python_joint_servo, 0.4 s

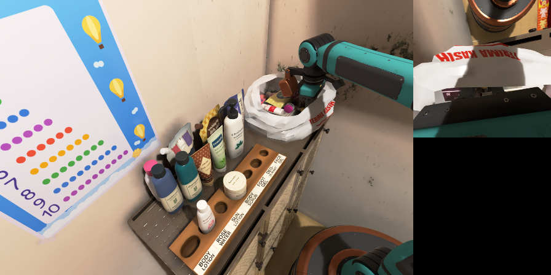R joints 29 -9 105 -3 89 -30, 478 -250 49, -11 0 -99, -2 100 0, 29. Camera 306 447 601, 52 -48 -71, -76 -64 -13
arm.servo_j([0.513, -0.152, 1.827, -0.058, 1.561, -0.527])
arm.gripper.move(0.029)

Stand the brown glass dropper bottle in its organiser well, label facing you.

arm.servo_j([0.511, -0.149, 1.825, -0.058, 1.561, -0.525])
arm.gripper.move(0.000)
